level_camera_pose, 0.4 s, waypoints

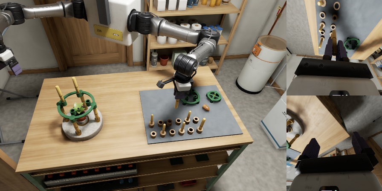R -638 601 728, 0 100 0, -92 0 40, 94. L 178 639 605, 0 100 0, -13 0 99, 14. Base. Camera 882, 2 73 68, 100 -2 0
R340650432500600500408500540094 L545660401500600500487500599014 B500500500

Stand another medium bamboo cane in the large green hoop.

L508654396500600500487500599000
